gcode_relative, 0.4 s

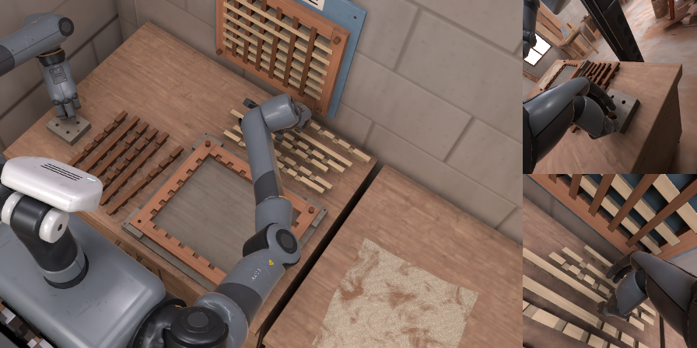R 726 2 926, -9 -1 -100, 100 2 -9, 50, tips 17 13 123, 27 80 125, 6 80 125, -13 40 66. L 420 502 916, 0 0 -100, 48 88 0, 18, tips 17 -29 123, 25 -64 124, 6 -64 125, -13 -40 66. Base. Camera -75 -387 2264, 43 24 -87, 59 -81 7

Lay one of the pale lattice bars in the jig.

T1 G91 G1 X0.0 Y0.0 Z0.0 A0.0 B0.0 C0.0 S49.9
T2 G91 G1 X0.0 Y0.0 Z0.0 A0.0 B0.0 C0.0 S9.8
T2 M100 (thumb) -0.2 -2.7 0.2
T2 M100 (index) -0.2 6.2 0.1
T2 M100 (middle) 0.0 6.7 0.0
